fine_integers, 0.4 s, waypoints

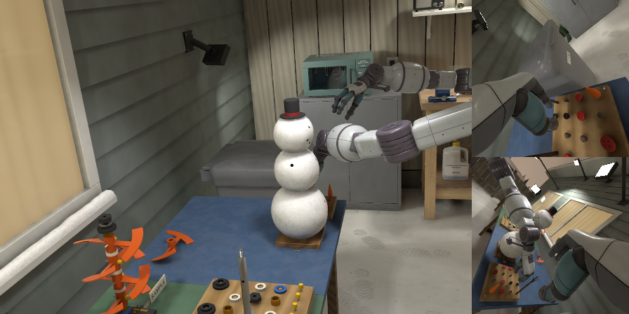R 719 -344 356, 46 32 -83, 33 80 49, 78, tips 21 9 153, 30 107 154, 6 107 154. L 862 -156 93, 31 18 -93, -50 87 0, 14, tips 22 -34 153, 23 -82 155, 8 -55 93. Base. Camera 484 1828 914, 31 -90 -32, -95 -30 -10
71871,-34406,35575,6258,26084,6134,7809,2095,863,15290,3016,10716,15443,582,10709,15438,86246,-15640,9284,-7220,26838,1359,1407,2165,-3381,15346,2319,-8204,15481,823,-5452,9273,0,0,0

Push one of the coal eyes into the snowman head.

71823,-34367,35589,6251,26073,6158,7803,2100,843,15289,3012,10716,15446,589,10648,15441,87014,-15651,1835,-6988,26769,1274,1423,2158,-3384,15350,2308,-8233,15481,819,-5453,9264,11,13,0
